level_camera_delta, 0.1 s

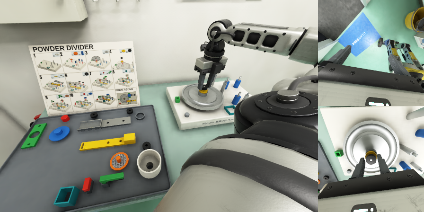R 200 298 466, 0 100 0, 93 0 38, 36. L -428 224 -287, 0 100 0, 68 0 73, 110. Base. Head -47 42. Camera 421, 0 67 74, 100 0 0

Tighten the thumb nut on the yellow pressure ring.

R500500500500495500500 L500500500 B500500500
